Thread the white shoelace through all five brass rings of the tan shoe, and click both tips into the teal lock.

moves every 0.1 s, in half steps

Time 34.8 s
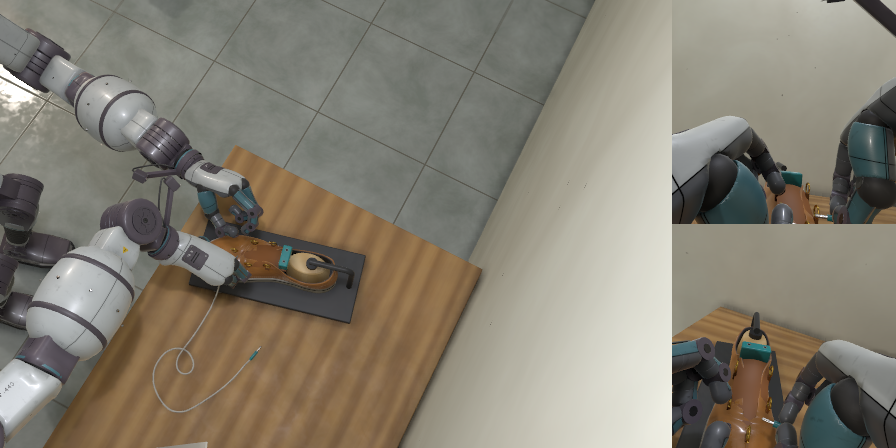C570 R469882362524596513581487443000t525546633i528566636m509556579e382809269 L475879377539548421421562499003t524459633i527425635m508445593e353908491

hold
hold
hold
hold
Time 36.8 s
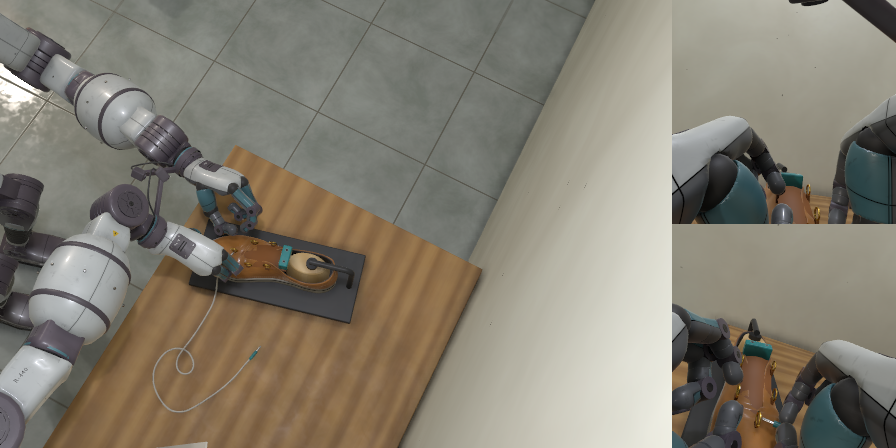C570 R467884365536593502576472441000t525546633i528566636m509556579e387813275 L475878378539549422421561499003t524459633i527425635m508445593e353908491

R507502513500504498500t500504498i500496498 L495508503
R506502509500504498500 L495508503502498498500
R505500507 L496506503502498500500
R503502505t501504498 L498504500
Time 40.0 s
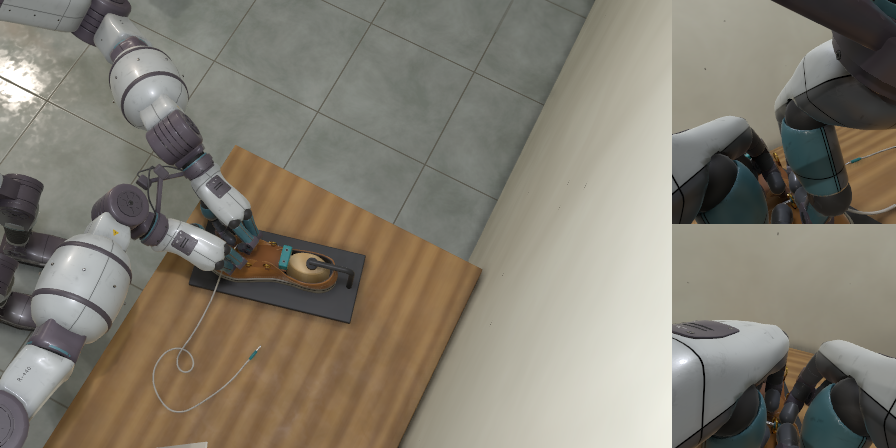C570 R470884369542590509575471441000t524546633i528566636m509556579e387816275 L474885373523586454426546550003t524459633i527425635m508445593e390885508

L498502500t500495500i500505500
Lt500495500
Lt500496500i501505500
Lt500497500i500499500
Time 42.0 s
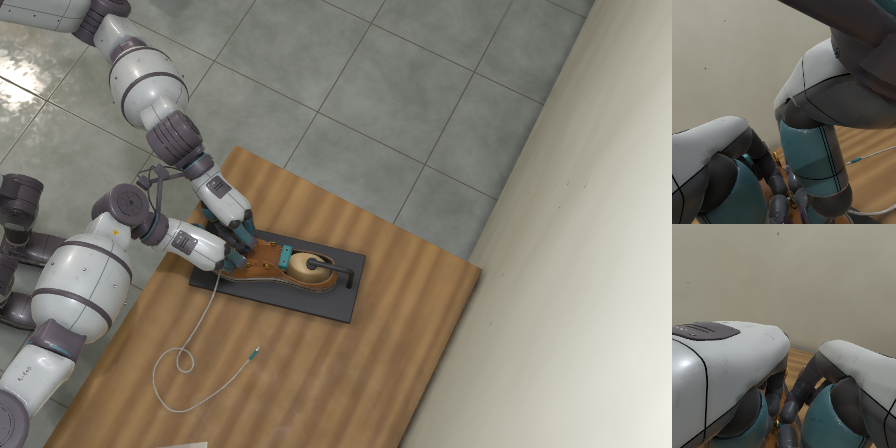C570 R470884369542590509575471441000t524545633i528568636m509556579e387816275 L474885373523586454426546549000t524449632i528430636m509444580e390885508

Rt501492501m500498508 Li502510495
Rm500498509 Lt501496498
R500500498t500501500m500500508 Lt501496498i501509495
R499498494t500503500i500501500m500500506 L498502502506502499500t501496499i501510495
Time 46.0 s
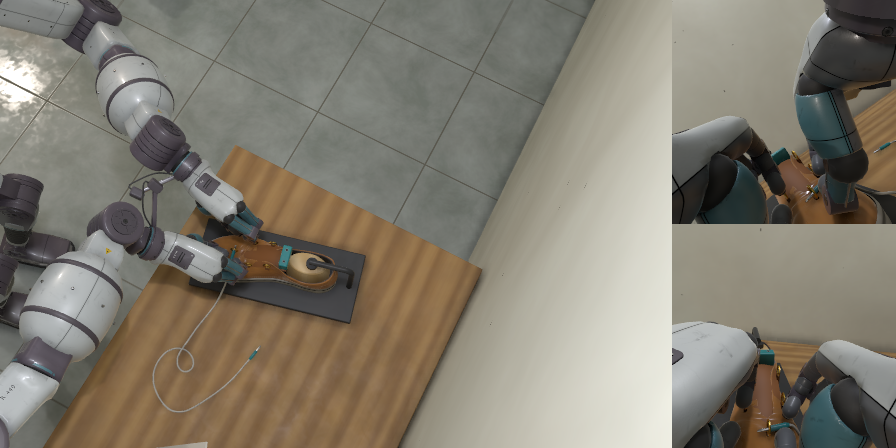C570 R470884368546586523574477437003t525541634i527576636m509554592e380818269 L477883378546582467433557548003t524459633i527425635m509446593e384890506

hold
Rt500501500i500498500
Rt499504500i500494500
hold
Rt500504500i501494500
Rt501504500i501494500
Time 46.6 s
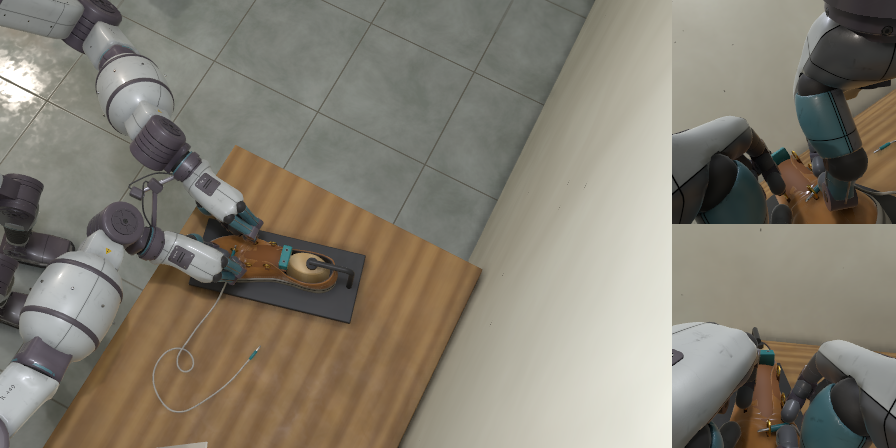C570 R470884368546586523574477437000t524545634i527570636m509554592e380818269 L477883378546582467433557548003t524459633i527425635m509446593e384890506

Rt500504500
Rt500500499
R500498500t500503497i500496497m500500499
Rt501506496i501493495m500500496
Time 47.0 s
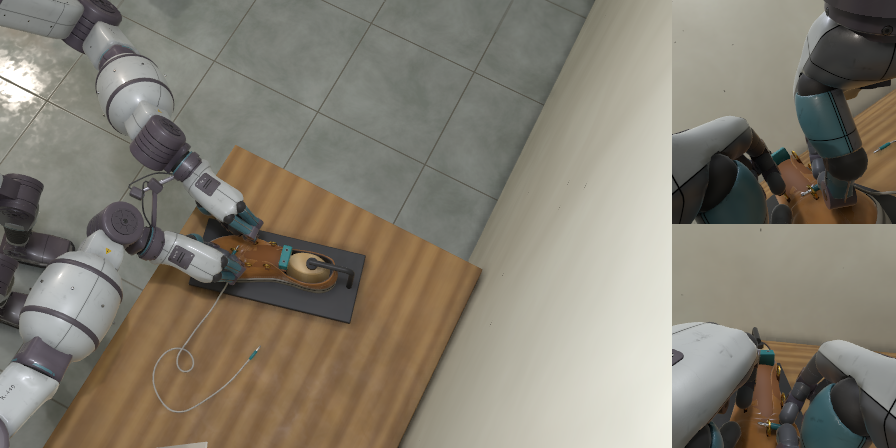C570 R470884368546586523574477437000t524546633i528566636m509554592e380818269 L477883378546582467433557548003t524459633i527425635m509446593e384890506

Rt502510495i502491494
Rm500500496
Rt502511495m500500496
Ri502491494m500500496
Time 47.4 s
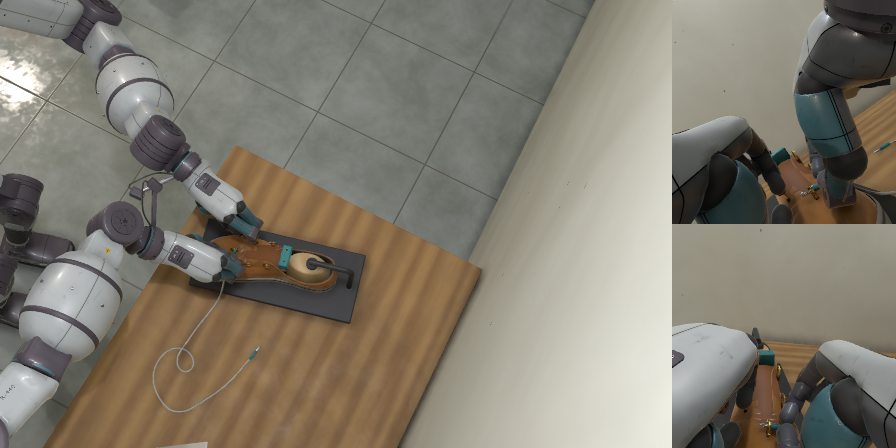C570 R469884368546586523574477437000t524546633i528566636m509554587e380818269 L477883378546582467433557548003t524459633i527425635m509446593e384890506

Rm500500496
hold
R500498500502502500500t501510495m500500496 L498500498498500502500
R498498500502504502500 L495498497498502509500
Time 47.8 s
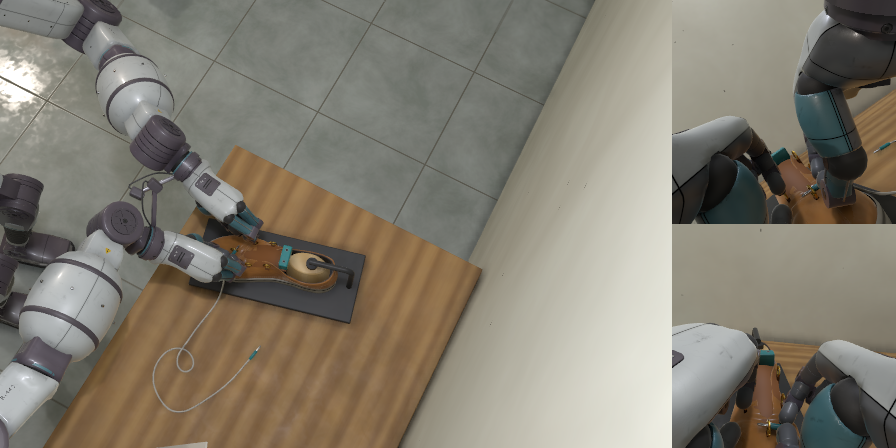C570 R469884368546586523574477437000t524546633i528566636m509554582e380818269 L477883378546583467433556547003t524459633i527425635m509446593e384890506

R498500500503506505500 L493494495497504515500
R496500503504508509500m500501498 L491490494496506521500
R497500505504508509500 L490492490495506525500
R499500504 L492496489494504524500
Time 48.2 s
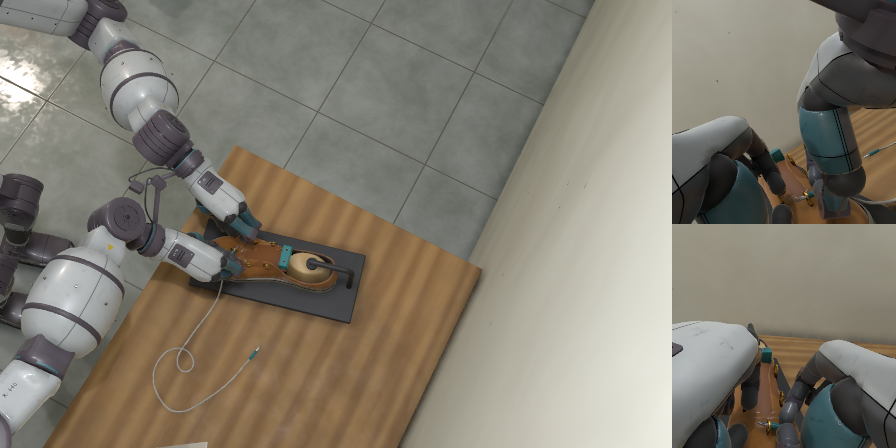C570 R469884368543587523572482433000t524547633i528566636m509555579e381818270 L474882377534587464427549548003t524459633i527425635m509446593e388887506

R503502504504502501500t501507497i501493496m500501499 L496502489497504517500
R502502502510502498500t501505498i500495497 L500510488498502513500
R502500502513502495500e488504490 L502514487498502509500
R502500500515500495500 L500514490499500506500
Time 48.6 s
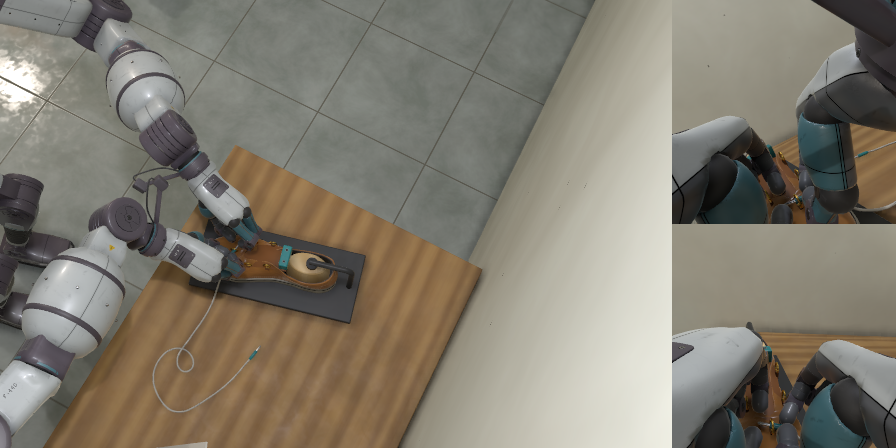C570 R469884369544586527570486431000t524546633i528566636m509556578e380819270 L474884374525589461423542548003t524459633i527425635m509446593e391886505

R502500502513500495500 L501508494501500504500
L502504498
Rt501506497
hold
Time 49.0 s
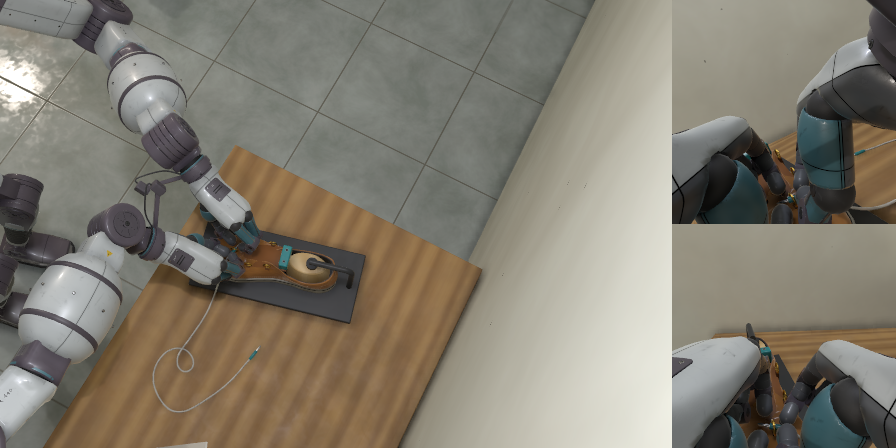C570 R469884369546583532570488430000t524546634i528566636m509556578e378820268 L474885374523589462423541549003t524459633i527425635m509446593e391887504

hold
hold
hold
L498498500t500498500i500502500
Lt500495500i500505500
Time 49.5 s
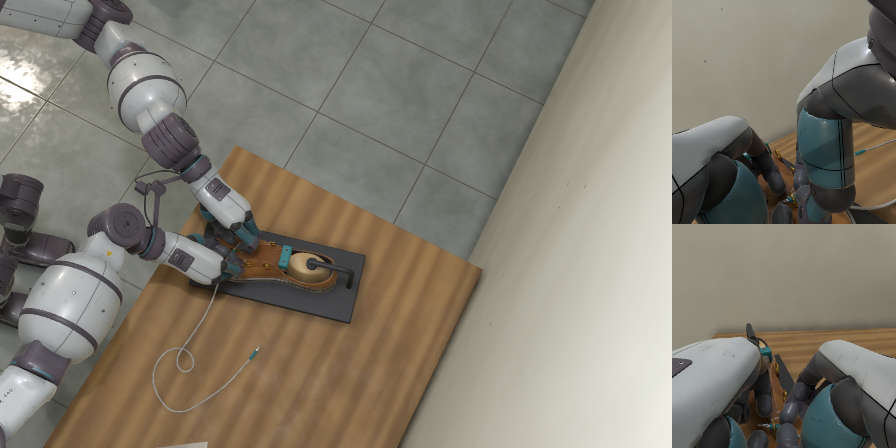C570 R469884369546583532570488430000t524546634i528566636m509556578e378820268 L474885374523589462423541549003t524459633i527426635m509446593e391887504

hold
Lt500496500i500505500
Lt500497500i500505500
Lt500496500i500505500
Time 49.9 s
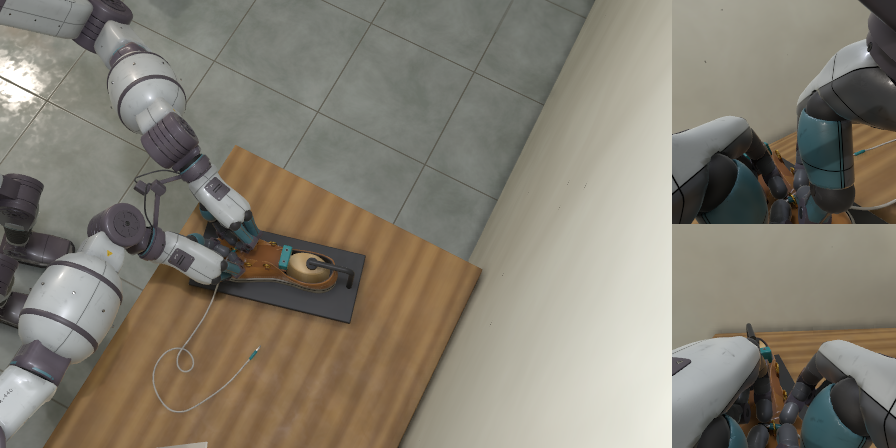C570 R469884369546583532570488430000t524546634i528566636m509556578e378820268 L474885374523589462423541549000t524453633i527432636m509446593e391887504

Lt500496500i500503500
Lt500496500i500500499
Lt501499498i501503498
Lt501500499m500500497
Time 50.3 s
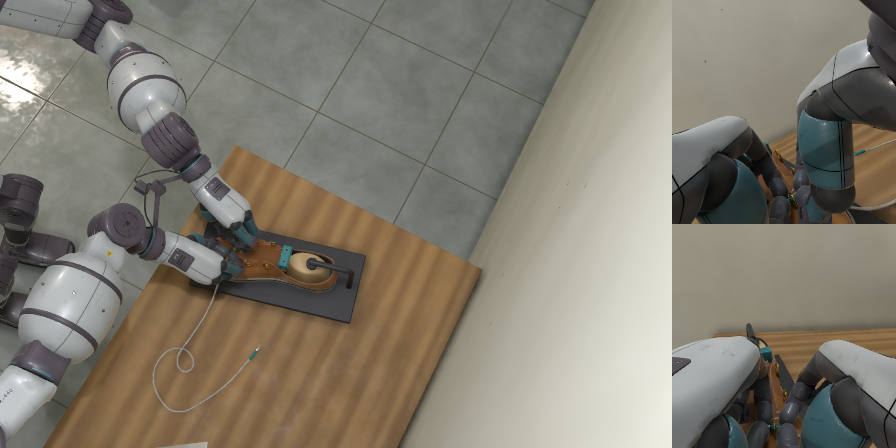C570 R469884369546583532570488430000t524546633i528566636m509556578e378820268 L474885374523589462423541549000t524450633i528433636m509446593e391886504

Lt501500498m500501496
Lt500498499i500505498m500500496
Lt500497498m500500496
Lt500496498i501506497m500500496
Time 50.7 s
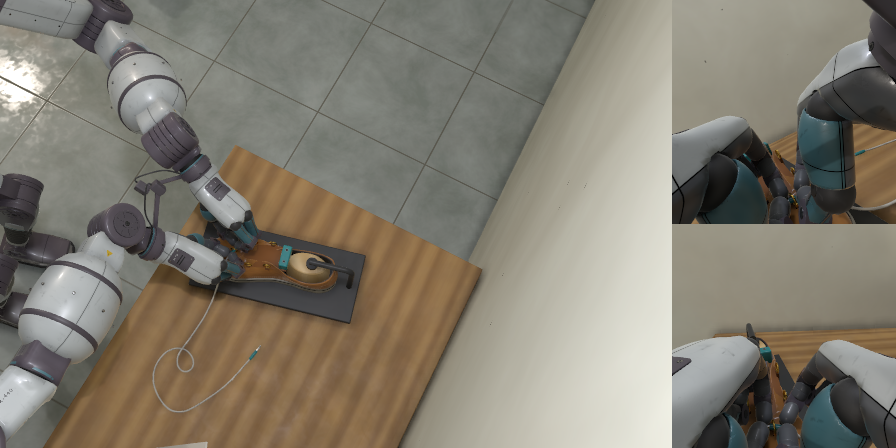C570 R469884369546583532570488430000t524546633i528566636m509556578e378820268 L474885374523589462423541549000t524451633i528434636m509446588e391886504

Rt501503498i501497498 Lm500500496
Rt500501500i500499500 Lt501495498i501507497m500500497
Rt500499500i500501500 Lt501494497i501507496m500499497
Li501508496
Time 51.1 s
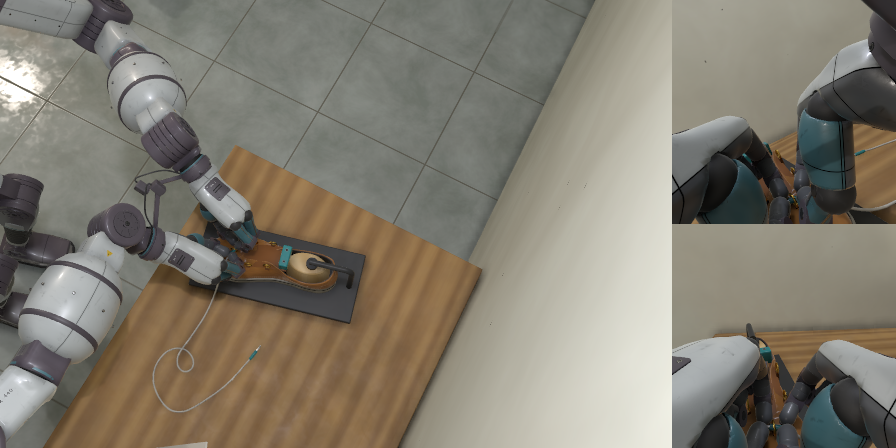C570 R469884369546583532570488430000t524546634i528566636m509556578e378820268 L474885374523589462423541549000t524451633i528434636m509445583e391886504

Rt500499500i500502500 Lt501492496i502508495m500499498
Rt500498500 Li502509495m500500498
Rt500495500i499505500
Rt501493500i499508500m500499506 Lm500500498
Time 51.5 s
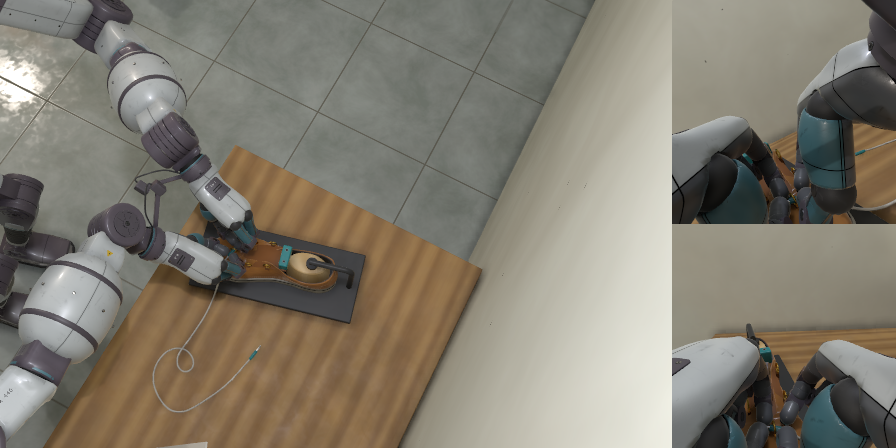C570 R470884369546583532570488430000t523543634i527569636m509556578e378820268 L474885374523589462423541549000t524451633i528434636m509445581e391886504

Rt501493500m500497509
Rt501497499i500503499m500498509
Rt500502499m500500507
Rt500504500m500501505
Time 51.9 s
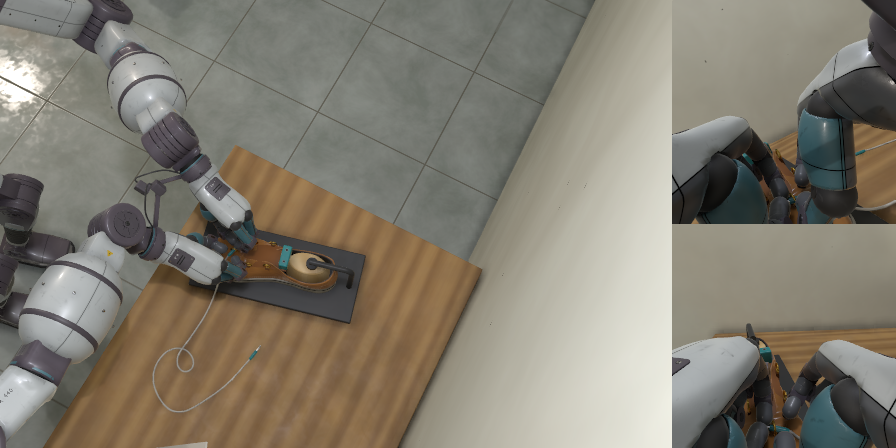C570 R470884369546583532570488430006t524538633i527575635m509554589e378820268 L474885374523589462423541549000t524451633i528434636m509445579e391886504

R500498498m500501504 L500500500
R499498496 L500500502504498499500
R498494488 L503500505507494496500
R496488480 L504498509510492488500
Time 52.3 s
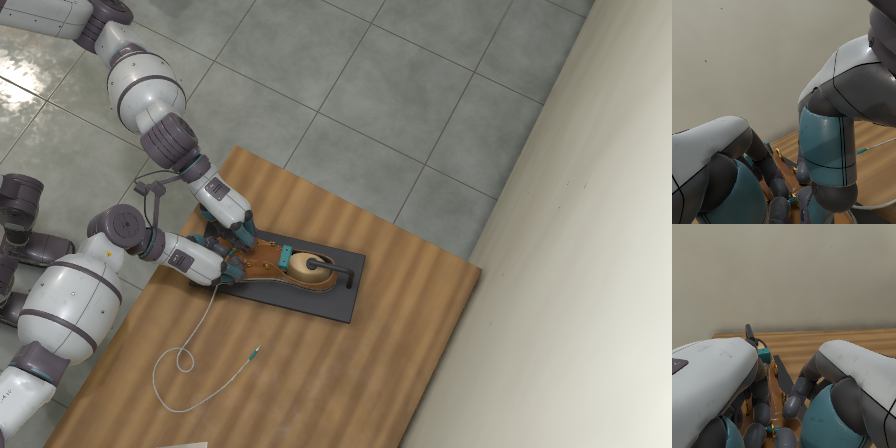C570 R469884368546583532570488430003t524541633i527575635m509555592e377820268 L474885374524590464422540548000t524451633i528434636m509445579e391887503

R494482471 L503496514508492480500
R491478467e473478475 L501494516505492475500
R491480465e473476477 L501494516502492477500
R493482475 L501498514500494482500
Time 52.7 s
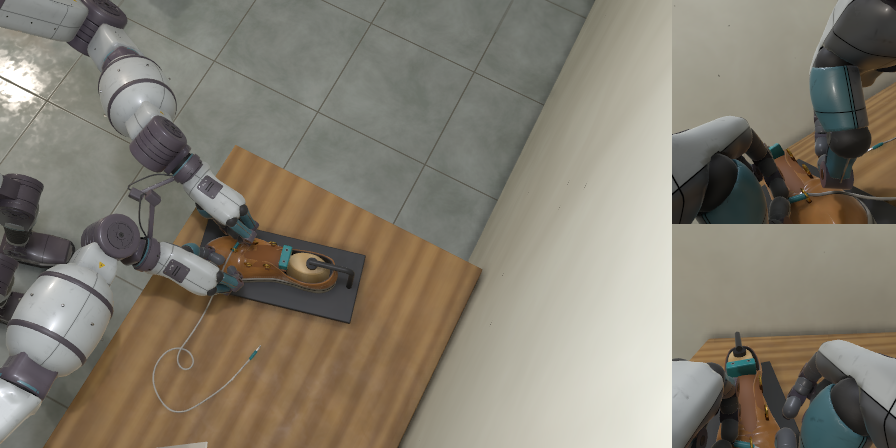C570 R468880362546583532570488430003t524541633i527575635m509555592e372816263 L475883377539587469426550546000t524451633i528434636m509445579e387889503

R497490484 L502500510500496488500
Li501508495m500499499
R502500498 L502498502500498498500t501495498i500506497
Lt502496498i501505497
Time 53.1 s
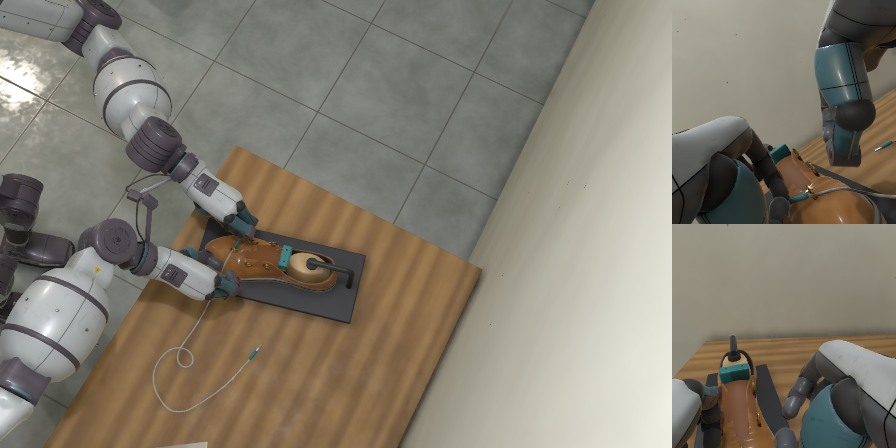C570 R468878360546583532570488430003t524541633i527575635m509555592e370815262 L476883379544584470428553544000t524451633i528434636m509444579e384891504

hold
hold
Lt501496498
hold
hold
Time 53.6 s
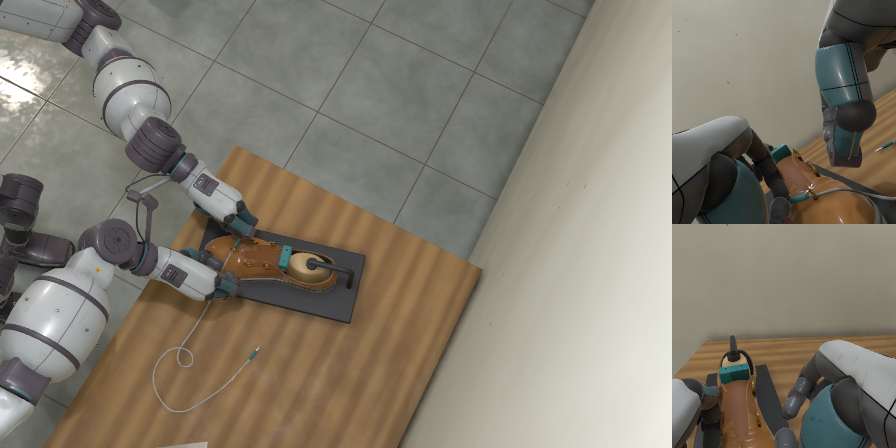C570 R468878360546583532570488430003t524541633i527575635m509555592e370815262 L476883379544584470428554544000t524451633i528434636m509444579e384891504

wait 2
L502498502504496509500
L507496503507492517500
L511492504511490524500e548480474
L512494510514488528500t501494498i501506497e551478471
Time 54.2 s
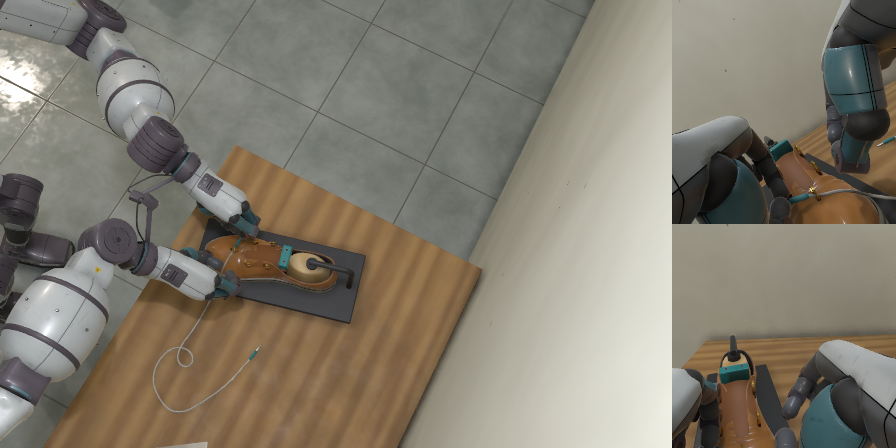C570 R468879360546583532570488430003t524541633i527575635m509555592e370815262 L476883379537589475421545543000t524451633i528434636m509444579e389889501

L512492520509488523500t501494497e535484483
L506492529501488514500t501493497i501507496e510494498
L500482539493484504500e487504515
L494468544489480496500t501496498i500504497
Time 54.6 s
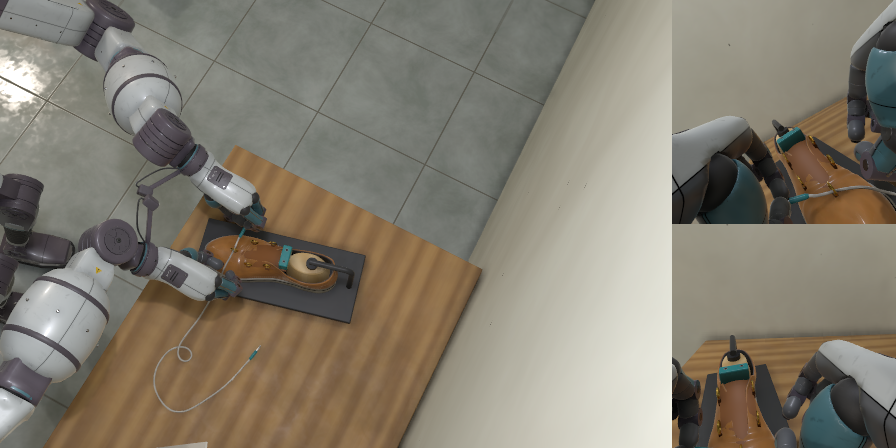C570 R468879360546583532570488430003t524541633i527575635m509555592e370815262 L478881385529593479413535535000t524451633i528434636m509444578e392888500

L491456545488476490500
L488446543487474488500t501495497i501505497
L488440543488474490500t501494497i501506497
L491432547492478491500t502493496i502507496
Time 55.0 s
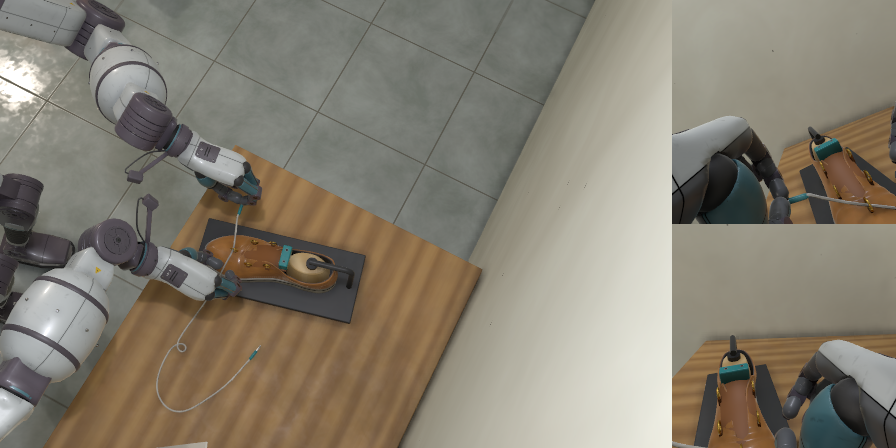C570 R468879360546583532570488430003t524541633i527575635m509555592e370815262 L476870394539589476411543517000t524451633i528434636m509444578e386891501

L496422554499484494500t502492496i502508496e518484511
L499412557505492497500t502491495i502509495
L501406559507496496500
L501408559508496498500
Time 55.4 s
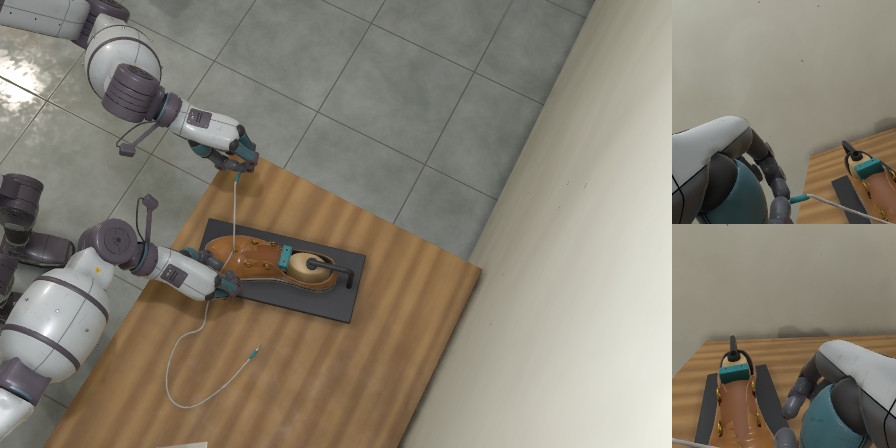C570 R468878360546583532570488430003t524541633i527575635m509555592e370815262 L476854405543588480412546511000t525451633i529434636m509444578e391887504

L500410559508496498500
L500408559508496498500e549450523
L500408559508496498500t502495498i500507495m500501501e549446523
L502408561508494498500t500499500i499504497m500501503e549444521
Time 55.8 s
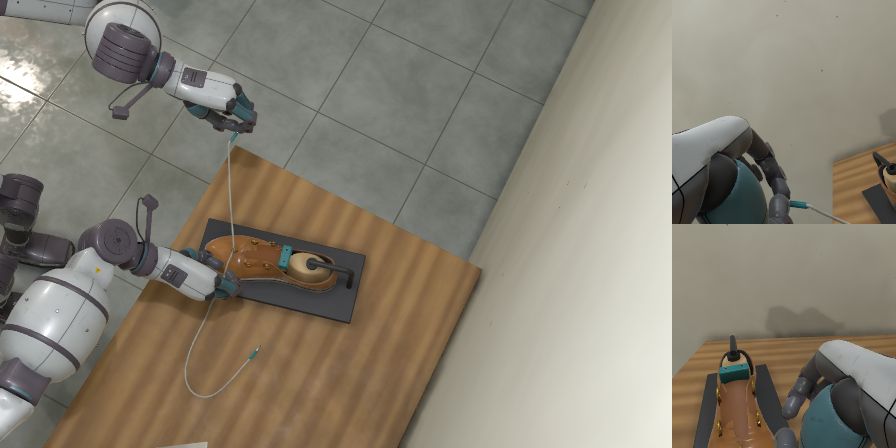C570 R468879360546583532570488430003t524541633i527575635m509555592e370815262 L476836417545588485412547511000t524449631i529434636m509444579e400877509

L502408561506496499500m500501504e547444519
L499412557506496499500m500501505e544444518
L500422551506496499500
R500498500 L500440539
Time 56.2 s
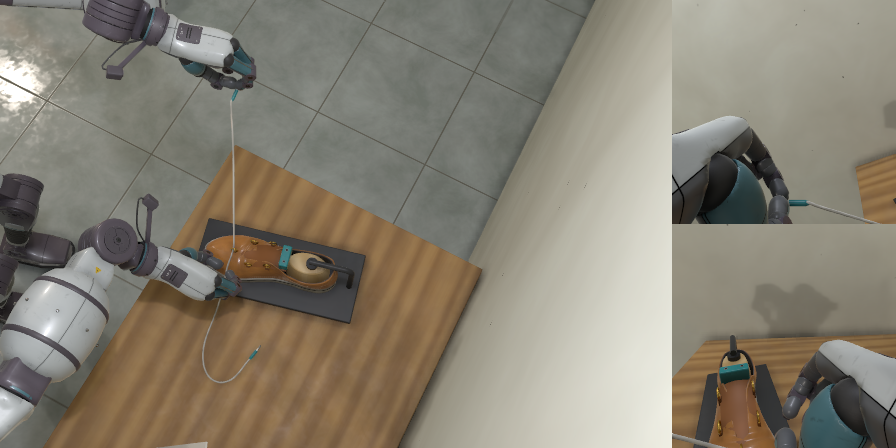C570 R468878360546583532570488430003t524541633i527575635m509555592e370815262 L476818429547588490413547510000t524450631i527434636m509446584e408867513

R498496502500496500500 L501476514m500500499
R499492506498492500500 L500512488498500500500
R500484510498488500500 L498548462492502500500
R500480512498484500500 L496568448485502499500m500500499
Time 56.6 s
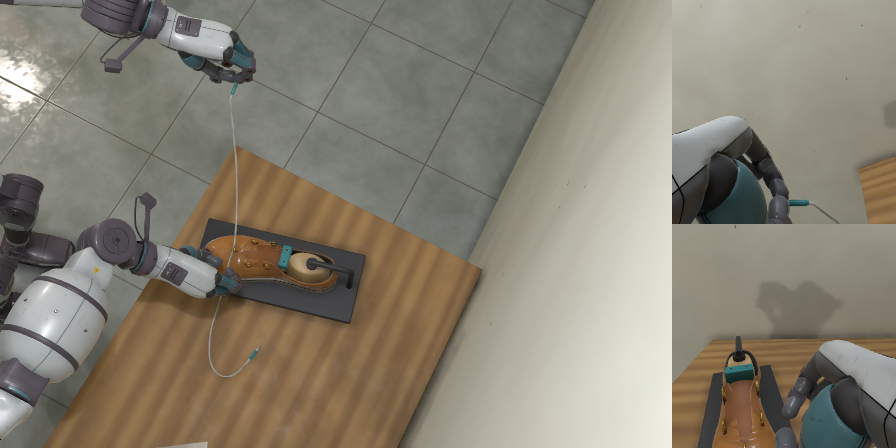C570 R467877361544583533573488433003t524541633i527575635m509555592e370814261 L476818428546588489412547509000t524450632i527434636m509446583e408868512

R501476516498480500500 L494580438483504497500
R500474518498478502500e492470491 L493584434483504497500e441566479
R500472518498476502500e494468491 L493586432483504497500e438564478
R500472518498476502500e492470491 L495584432481504498500m500500501e436562476
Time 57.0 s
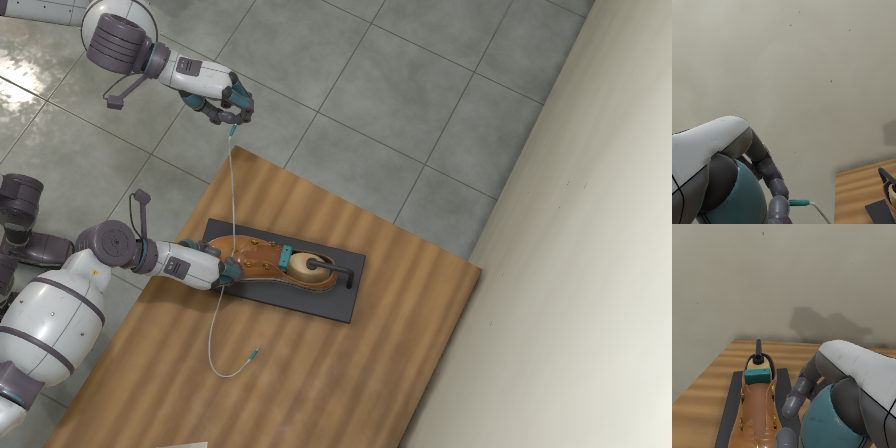C570 R467872365538585538582488445003t524541633i527575635m509555592e369809260 L474834415547585478413549506000t524450632i527434636m509445583e397881507

R500474518498478500500e493476493 L495586432481504498500e432562475
R502472518498478500500 L495586432483504495500e430556475
R502476518498480500500 L493586434483504495500m500500501e429554473
R502480520500482502500 L493584436483504497500m500500502e431550471
